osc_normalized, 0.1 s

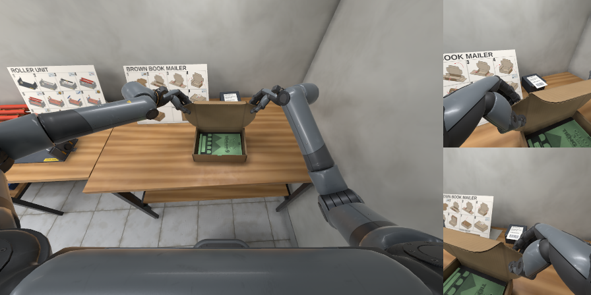R 665 -138 199, 2 60 -80, 100 1 3, 18, tips 17 30 124, 25 64 125, 6 64 124, -14 64 121. L 666 147 195, 1 -61 -79, -100 2 -3, 18, tips 17 -28 124, 25 -62 125, 6 -64 125, -14 -66 121. Base. Head 0 54. Camera 123 0 646, 59 0 -81, 0 -100 0

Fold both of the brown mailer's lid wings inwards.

[0.003, 0.002, -0.002, 0.000, 0.000, 0.000, 0.81, 0.000, 0.008, 0.000, -0.001, -0.010, 0.000, 0.000, -0.010, 0.000, 0.001, -0.010, 0.000, 0.001, -0.001, -0.002, 0.000, 0.000, 0.000, 0.81, 0.000, -0.007, 0.000, -0.001, 0.014, 0.000, 0.000, 0.010, 0.000, 0.001, 0.008, 0.000, 0.000, 0.000, 0.000, 0.000, 0.000]
